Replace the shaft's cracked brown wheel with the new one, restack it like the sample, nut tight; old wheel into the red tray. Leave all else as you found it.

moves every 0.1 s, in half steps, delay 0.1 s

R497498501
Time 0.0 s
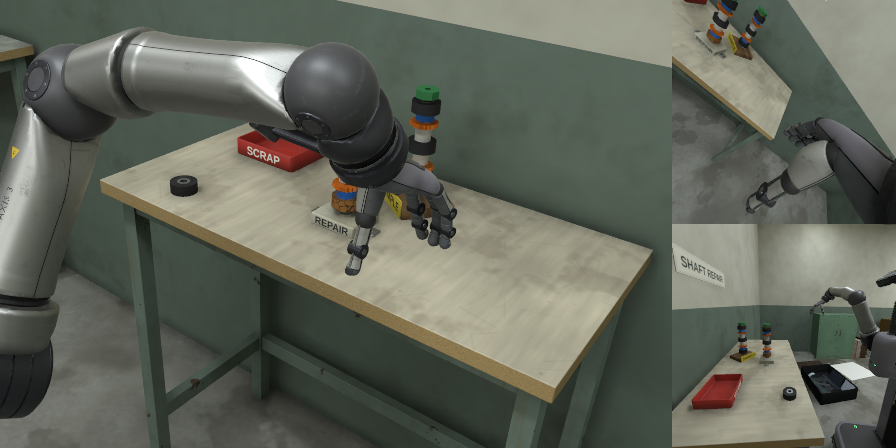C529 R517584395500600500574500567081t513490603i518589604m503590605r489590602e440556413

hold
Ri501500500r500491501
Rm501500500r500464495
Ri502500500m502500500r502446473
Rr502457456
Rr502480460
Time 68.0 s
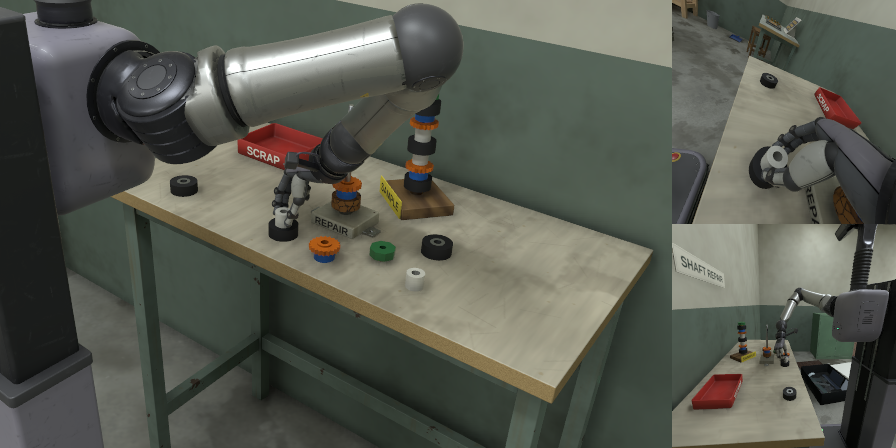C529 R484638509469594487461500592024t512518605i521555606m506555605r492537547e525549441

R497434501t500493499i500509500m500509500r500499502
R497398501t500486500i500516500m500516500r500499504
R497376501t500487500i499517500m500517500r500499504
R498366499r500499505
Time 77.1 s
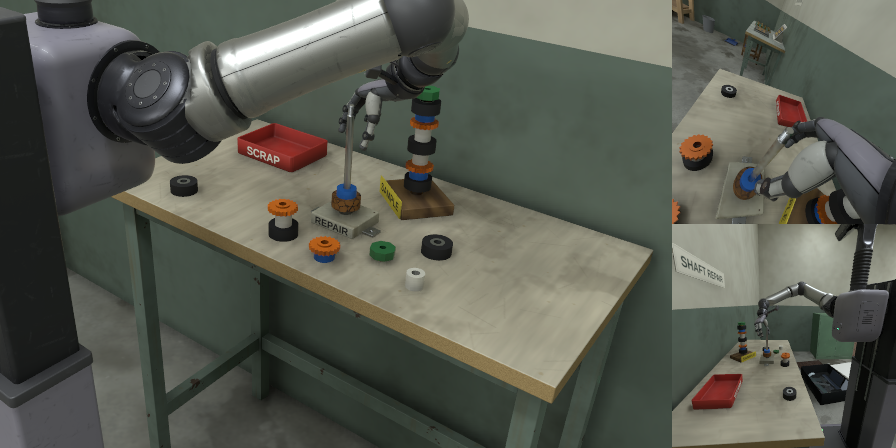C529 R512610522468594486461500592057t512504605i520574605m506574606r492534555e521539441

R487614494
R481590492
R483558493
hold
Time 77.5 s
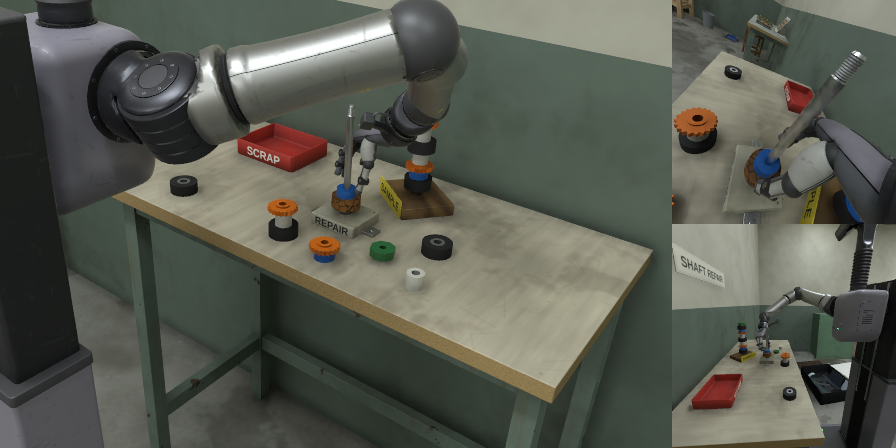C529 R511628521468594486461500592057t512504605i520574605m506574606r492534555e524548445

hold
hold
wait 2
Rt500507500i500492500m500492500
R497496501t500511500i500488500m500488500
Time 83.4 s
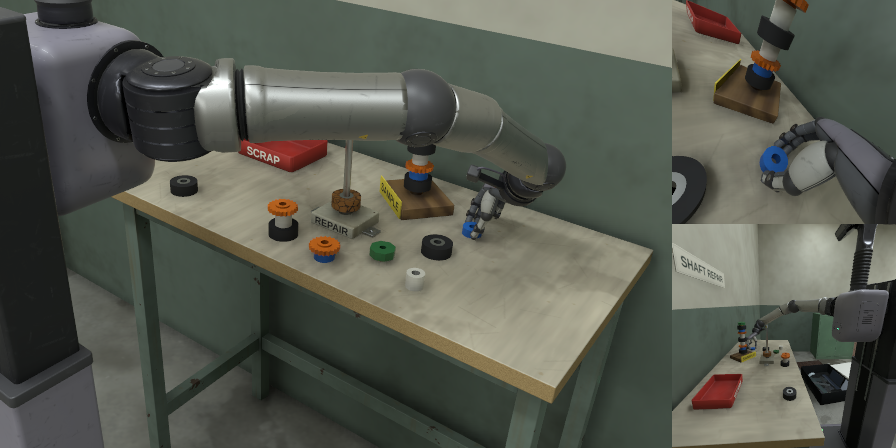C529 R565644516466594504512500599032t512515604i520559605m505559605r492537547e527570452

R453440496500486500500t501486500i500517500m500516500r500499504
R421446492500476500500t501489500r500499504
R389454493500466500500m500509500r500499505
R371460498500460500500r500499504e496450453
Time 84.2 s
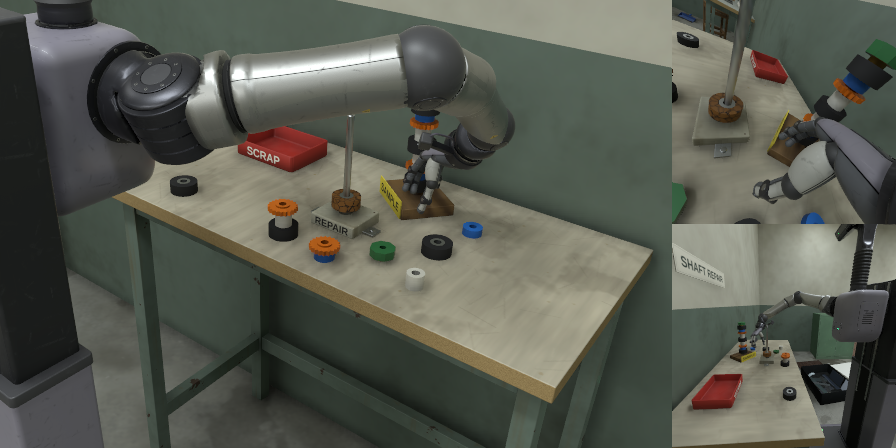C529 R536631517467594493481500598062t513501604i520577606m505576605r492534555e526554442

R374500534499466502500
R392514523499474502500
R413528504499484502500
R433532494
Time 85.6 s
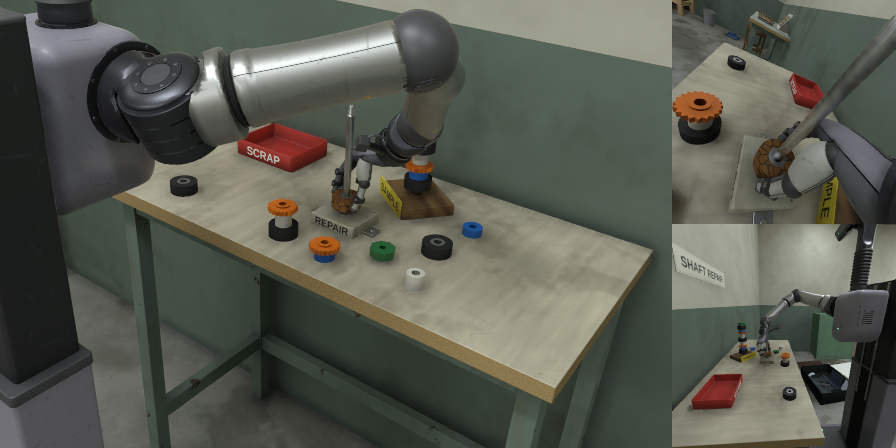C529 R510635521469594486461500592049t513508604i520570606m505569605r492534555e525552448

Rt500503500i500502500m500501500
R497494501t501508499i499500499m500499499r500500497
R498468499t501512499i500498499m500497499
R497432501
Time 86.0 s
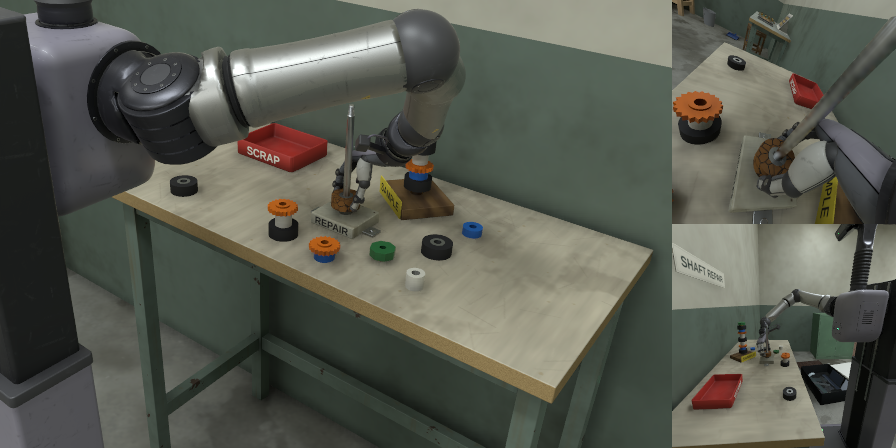C529 R510635521469594486461500592046t513509604i520568605m505567605r492534555e525552448

R497394501t500512499i500494500m500493499r500500498
R497368501t500512499r500500498
R497352501r500500498
R496348499t501513499r500500498
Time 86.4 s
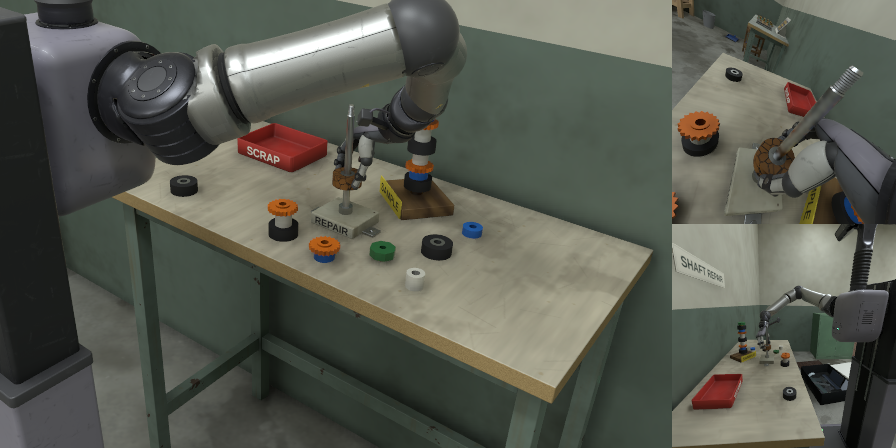C529 R510622521469594487461500592044t513510604i520567605m505566605r492534551e523545444

R496350499m500495499r500500498
R496362499r500500498
R498400499
hold
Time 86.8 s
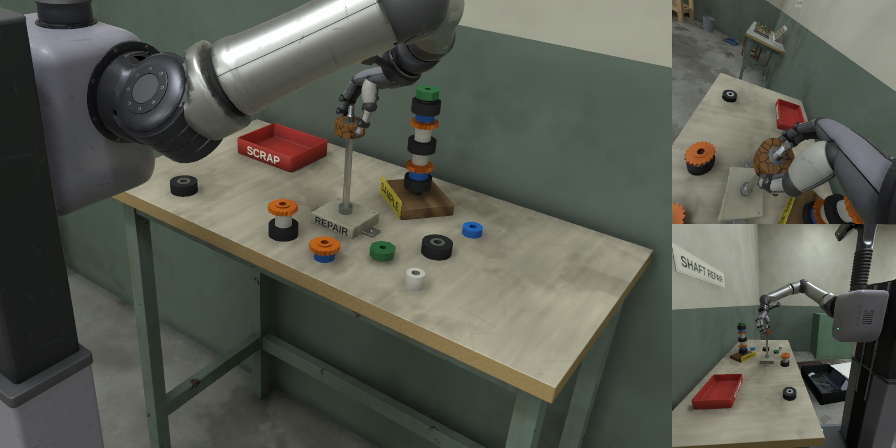C529 R510599521469594487461500592044t513510605i520567605m505566605r492534549e519535439

R498476499r500501499
hold
hold
hold
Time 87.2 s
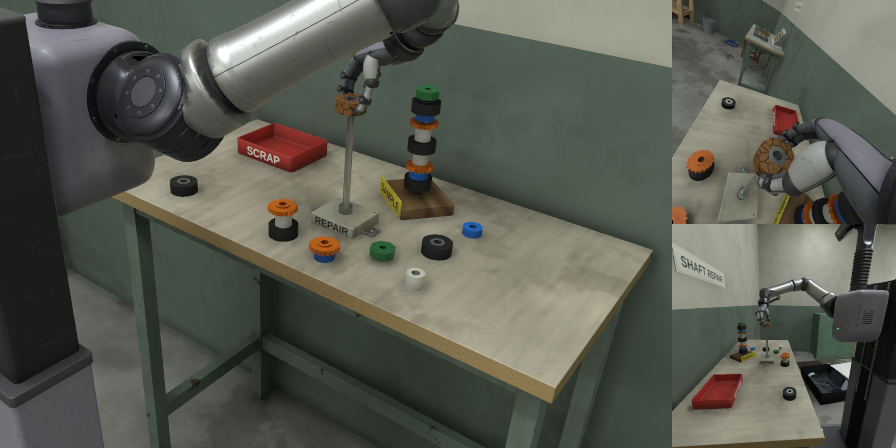C529 R510592521469594486461500592044t513511605i520567605m505566605r492535548e517532438

R497482501r499501499
R497466503
R491460514500502500500
R482468530
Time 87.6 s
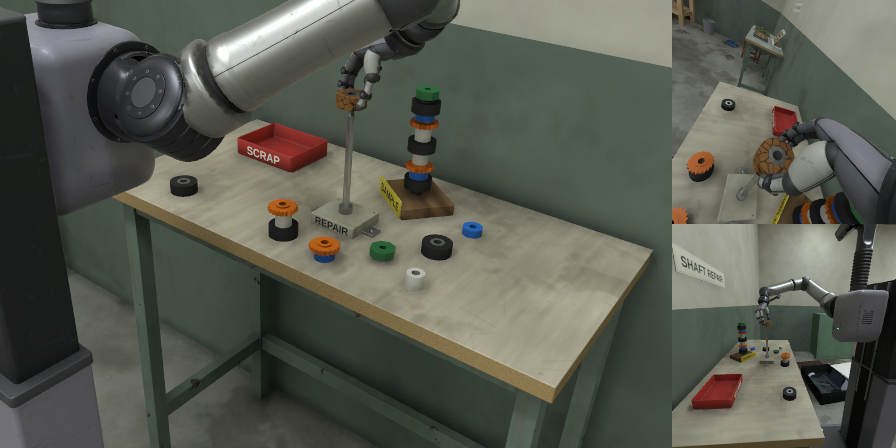C529 R510589521469594486461500592044t513511605i520567605m505566605r491536547e517532437

R466494556500506500500
R453520584500508500500
R442540606500512500500
R437550616500512500500
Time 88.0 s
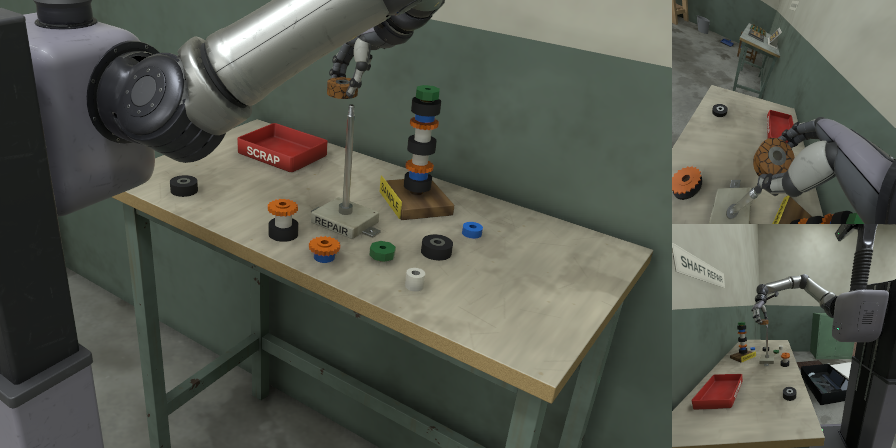C529 R506589530468594487464500593044t513511605i520567605m505566605r491536547e515529444

R433556620500512500500
R432560619502512501500
R432566617503514499500
R435570616503514499500
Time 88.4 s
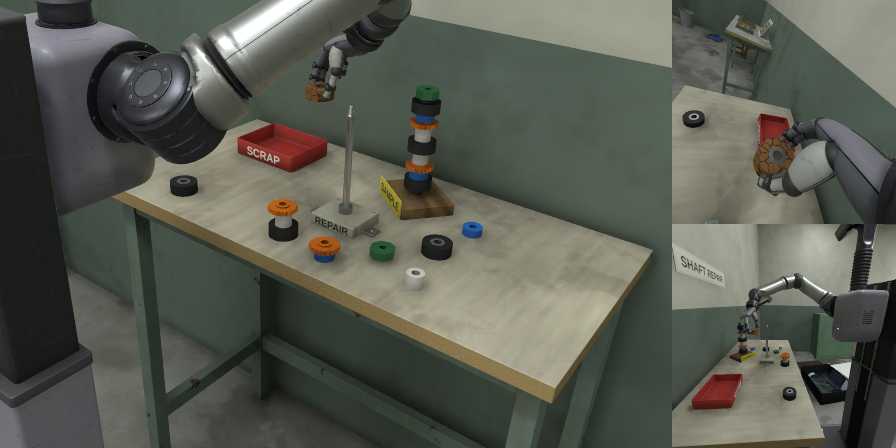C529 R496598549467594489470501595044t513511605i520567605m505566605r491536547e512531461

R435574614503514499500
R436578612502514501500
R436582610500514500500
R439584609500514500500
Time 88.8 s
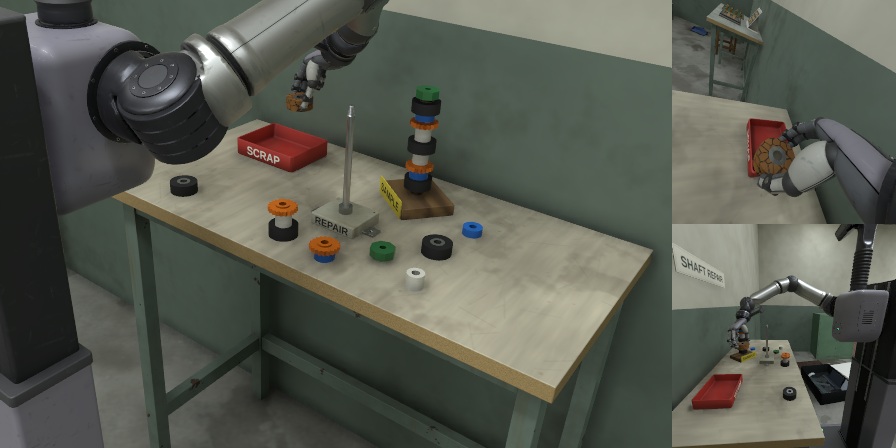C529 R487609567467594491477501597044t513511605i520567605m505566605r491536547e507538479

R440584607502512501500
R441584603503512499500
R452582581503510499500
R465574558503508499500
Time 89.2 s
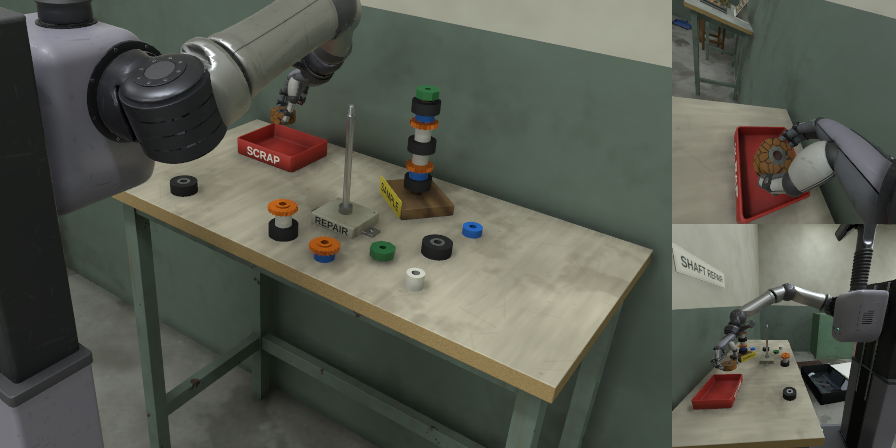C529 R478623584466594493483501599044t513511605i520567605m505566605r491536547e497551495

R480550531
R490528513
R496510505
hold
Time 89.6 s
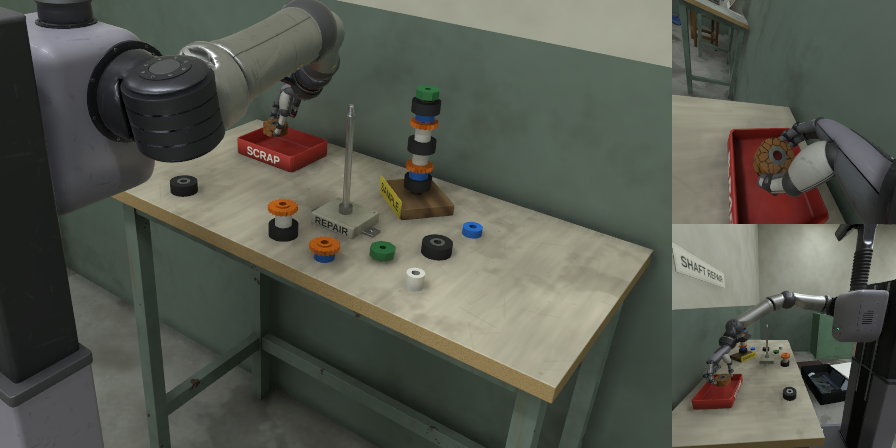C529 R475631590466594495486500599044t513511605i520567605m505566605r491536547e491561501

hold
hold
R499528497
R499554497
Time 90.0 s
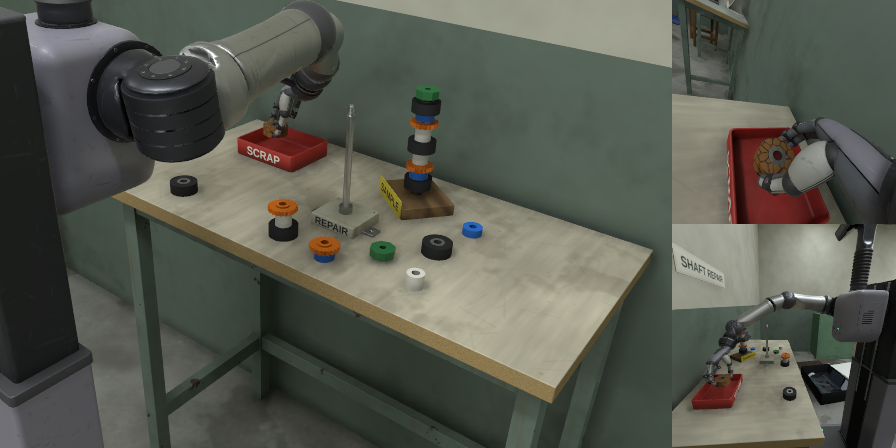C529 R475632590466594495486500599044t513511605i520567605m505566605r491536547e491562501

R499568497
R499560497
R499538497
hold
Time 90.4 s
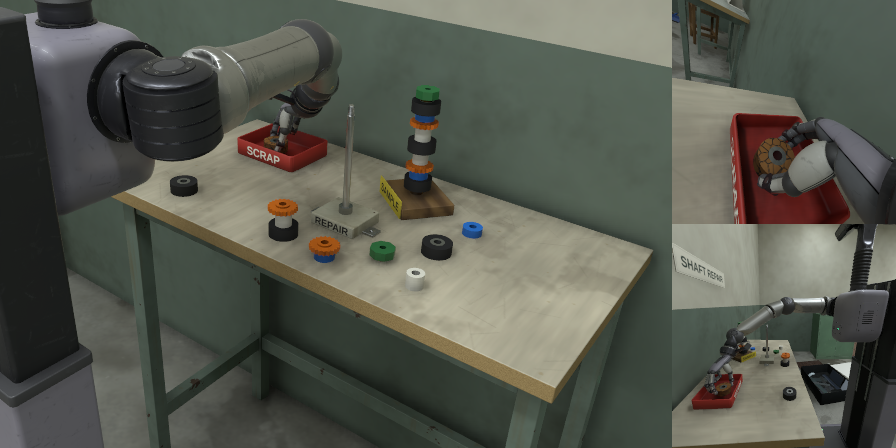C529 R475641590466594495486500599044t513511605i520567605m505566605r491536547e490568502

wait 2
R498500499
hold
Rt499512498m501494499
Rt499509499i499496500m500496499
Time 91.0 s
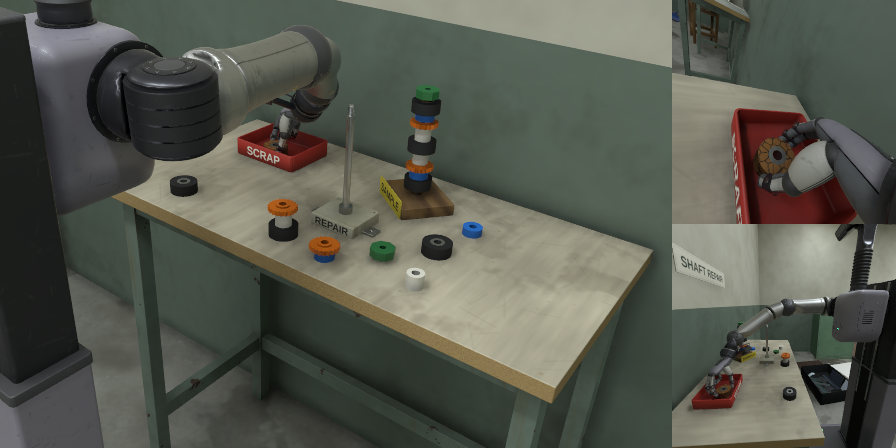C529 R475643590466594495486500599044t513511605i520567605m505566605r491536547e490571502

Rt500503500i500499500m500498500
R499498497t501499500i500501500m499501500
Rt501498500i500502500m500502500
R498494499t500497500i500503500m500503500
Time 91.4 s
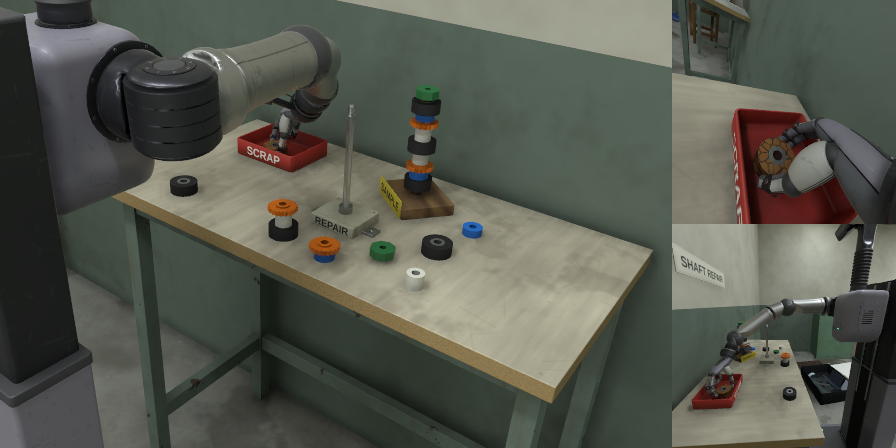C529 R475643590466594495486500599046t513509605i520568606m505567605r491536547e490571502

R497468497t500496500i500504500m500504500
R492442493t500496500i500505500m500505500r500499504
R477434474500492500500m500504500
R457444449500484500500r501499504
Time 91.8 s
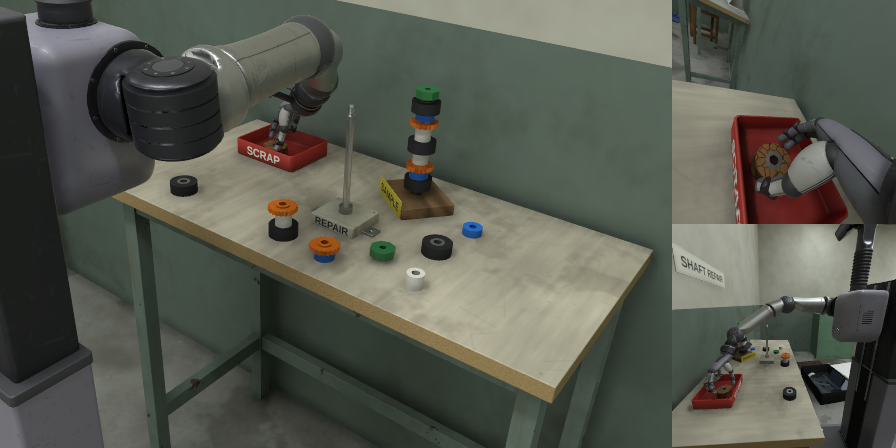C529 R474638589466594495486500599055t513505605i520573606m505572605r491535549e491567502

R436462424500474500500r501499505
R420476406500470500500
R411486395500466500500r500499503
R406494391498464499500r500500502
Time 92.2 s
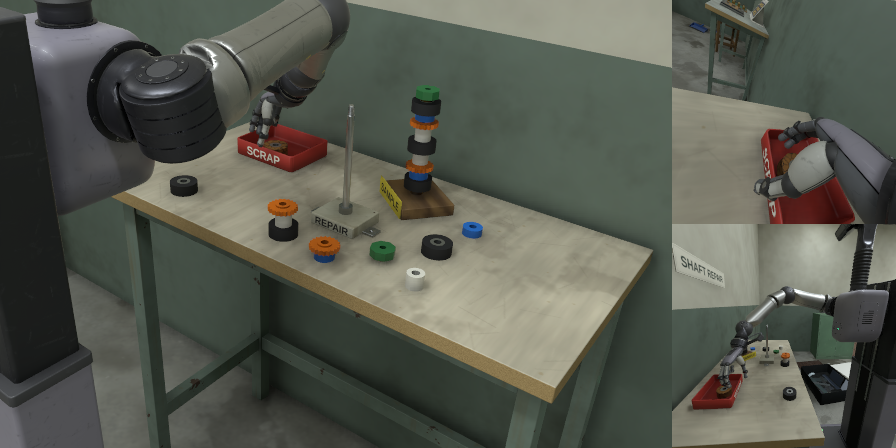C529 R465632578468594491473500596057t513504605i520574606m505574605r492534554e495555498

R405504389498462499500
R405512389498462499500
R405522389499462502500
R407526394499464502500
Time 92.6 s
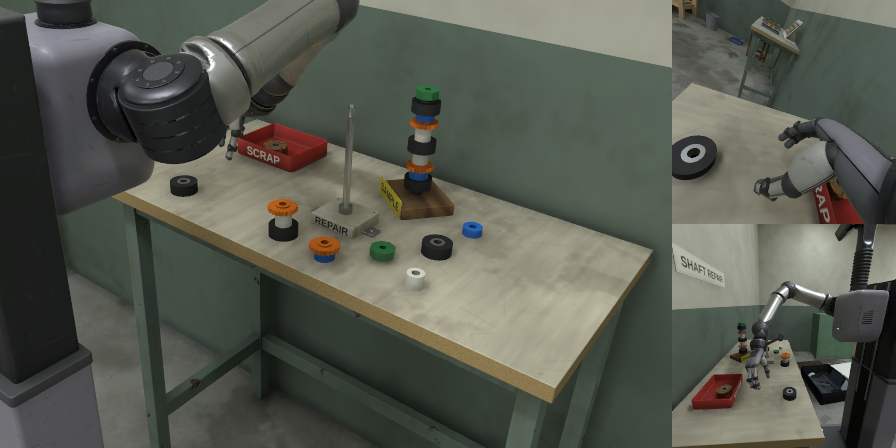C529 R450633561471594484454500589057t513504605i520574606m505574605r492534555e498548494

R420528406499470502500
R436524424500474500500
R459516450
R477508474
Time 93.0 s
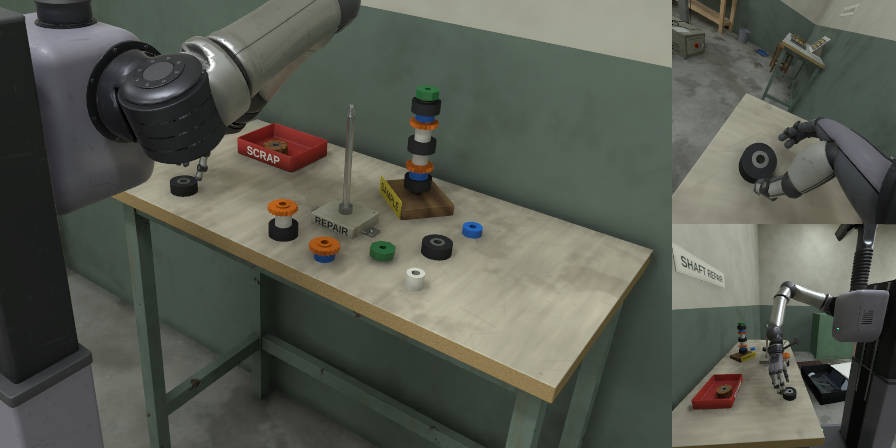C529 R438637547473594480440500580057t513504605i520574606m505574605r492534556e498548493

hold
hold
hold
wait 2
R499522504t499497500i500503500m500503500
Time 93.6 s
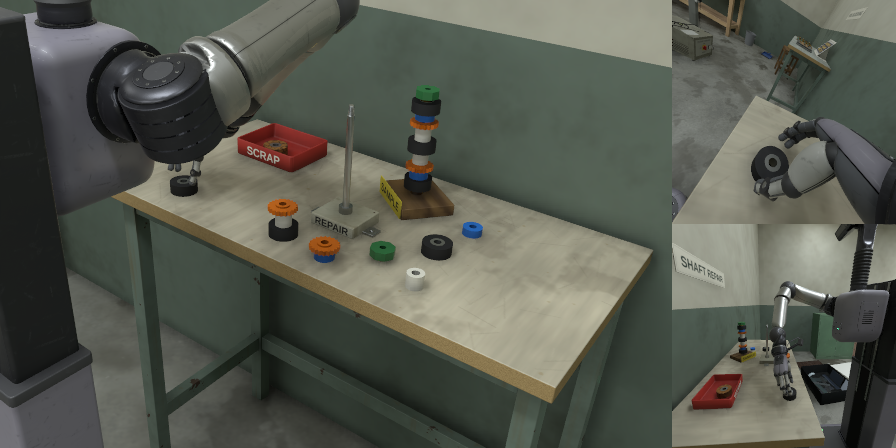C529 R436638544473594479438500579057t513504605i520574606m505574605r492534556e498548493

R498542506
R498542506
R497526503t500499500
hold
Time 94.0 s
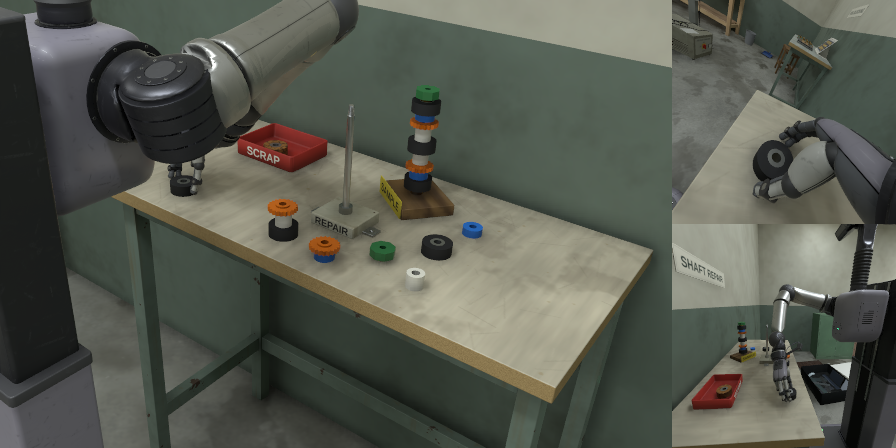C529 R436643545473594479438500579062t512502605i520577606m505576605r492534556e498552495

hold
hold
Rt500503500i500497500m500496500
R500498500t500511500i500489500m500488500
Rt500511500m500488500
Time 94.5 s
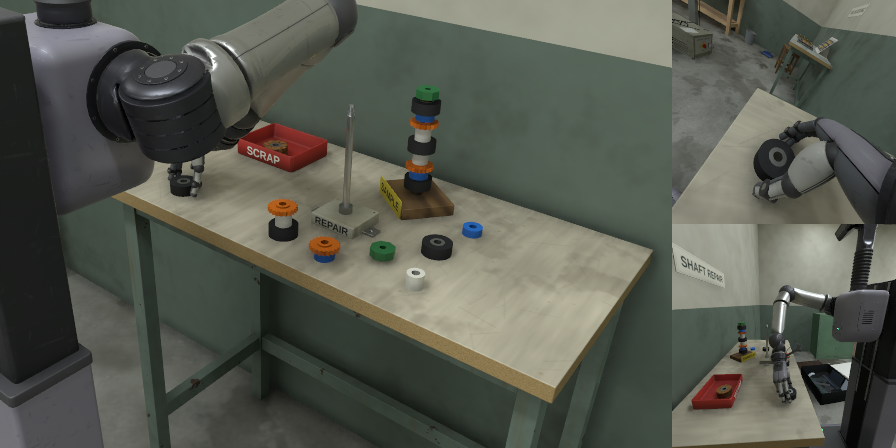C529 R436644545473594479438500579062t513502605i520577606m505576605r492534556e498553495

Rt500511500i500489500m500488500
Rt500497500i500495500m501500500
R498494499t500502500i500499500m500499500
R500464500t501508499i499499499m500497499r500500498
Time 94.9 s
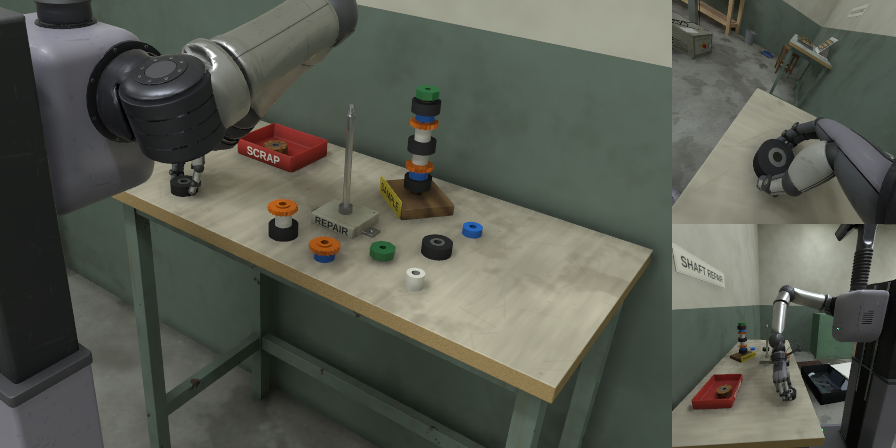C529 R436644545473594479438500579045t512508605i520566606m505566606r492534556e498553495

R507428498t501514498i499497499m500494498
R530402491500502500500t501512499r500500497
R555394479500506500500t500512499i500493500m500492499
R582400471500510500500m500492499r500500498
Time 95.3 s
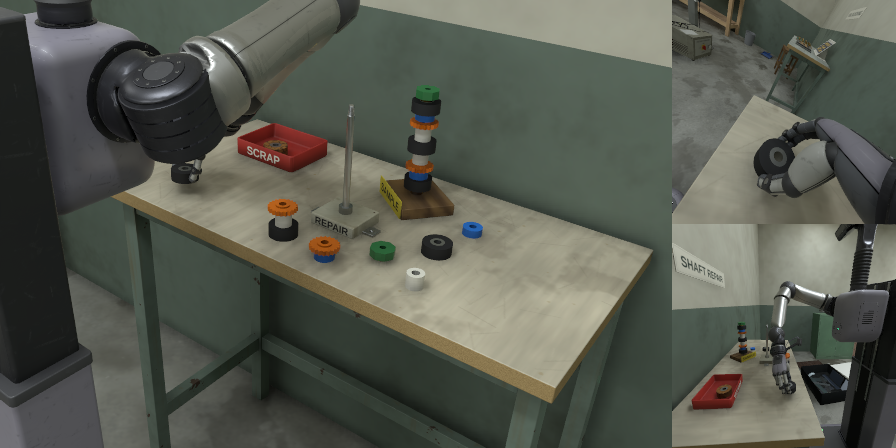C529 R437635545473594479439500579044t513510604i520567605m505566605r492534553e499546492

R598408468500512500500r500500498
R606416464500512500500r500500498
R610418463498512499500
R610420463498512499500i499495499r500500498
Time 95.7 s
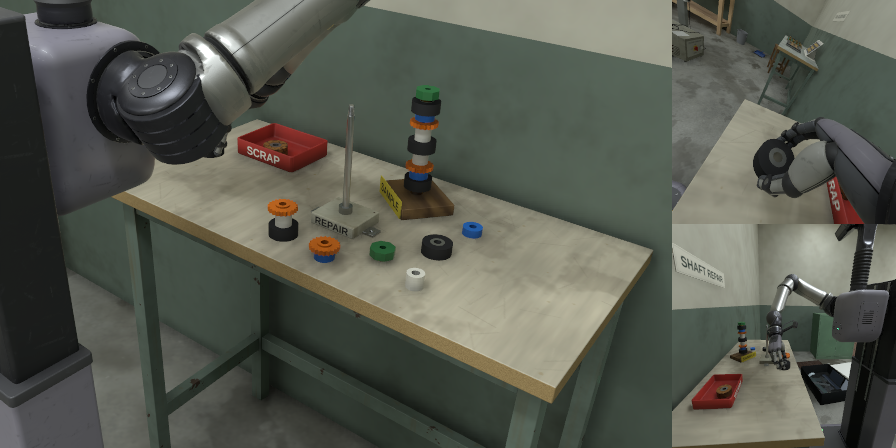C529 R451620541472594481444500583044t513509605i520565606m505565606r492534551e506535478

R610420463500512500500
R610420463500512500500
R610420463500512500500r500501498
R611420465498514499500
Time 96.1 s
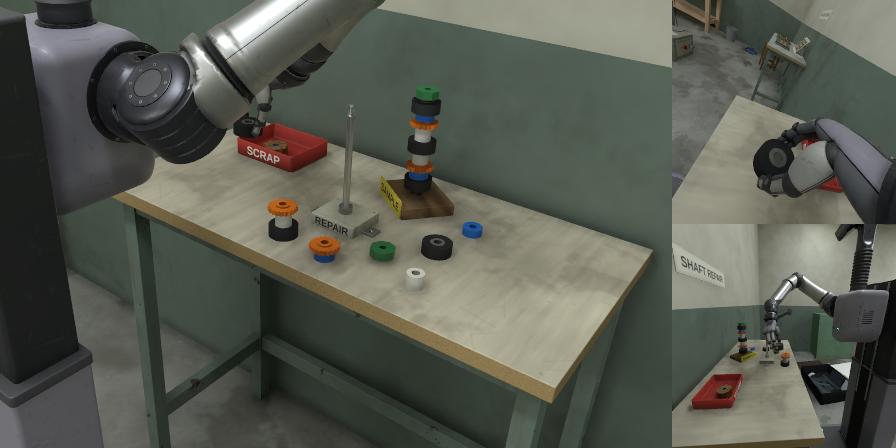C529 R469608534471594483449500586044t513509605i520566605m505565606r492534549e511530461

R609420465498514499500
R610420463498514499500
R610422463500512500500r499501499
R607438464500510500500
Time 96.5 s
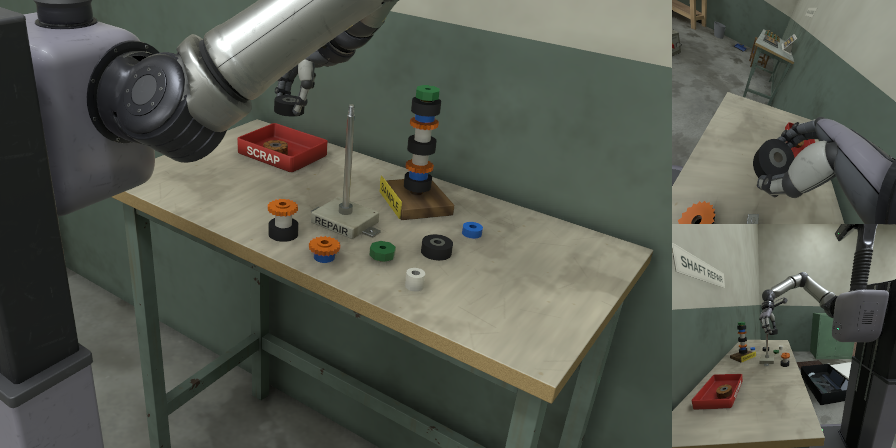C529 R487595529470594485456500590044t513509605i520566605m505565606r492535547e513527447

R601458466500508500500
R591482472
R577500476
R551506484
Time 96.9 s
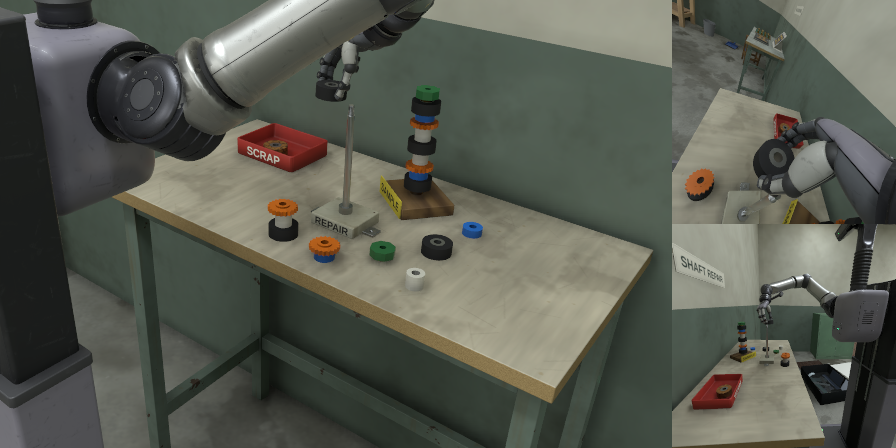C529 R504588523469594487461500592044t513509605i520566605m505565606r491536547e515529438

R528506492
hold
hold
hold
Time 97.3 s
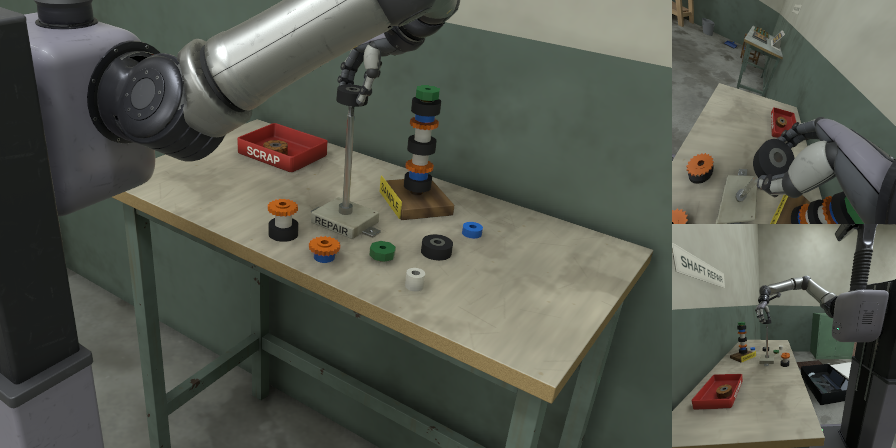C529 R510589521469594487461500592044t513509605i520566605m505565606r491536547e516531437

R497502501
R495508503
R495514503
R495522503
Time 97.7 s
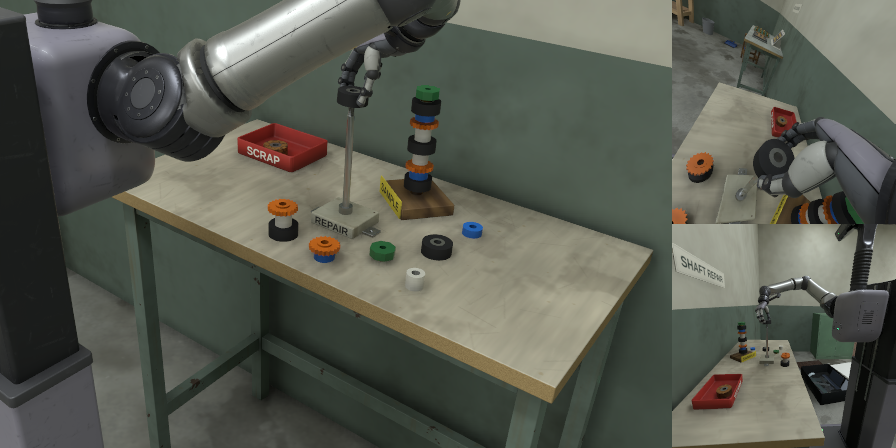C529 R510589521469594487461500592044t513509605i520566605m505565606r491536547e516531437

R497536501
R498554499
R498582499
R498608499
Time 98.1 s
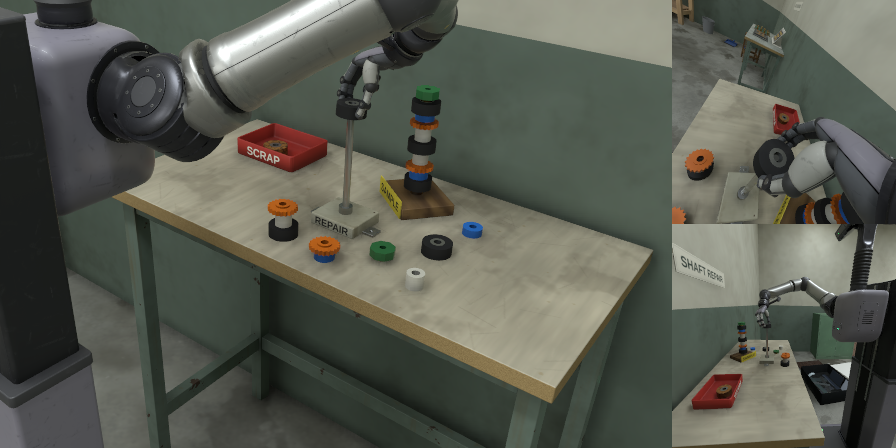C529 R510596521469594487461500592044t513509605i520566605m505565606r491536547e517532438

R497628501
R497638501
R497640501
R498636499
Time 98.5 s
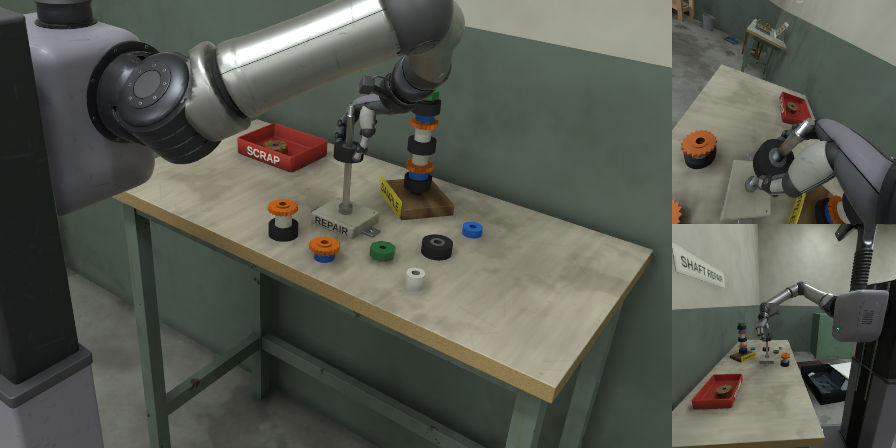C529 R510616521468594487461500592044t513509605i520565605m505565606r491536547e521539442

R498614499
R498588499
R498554499
hold
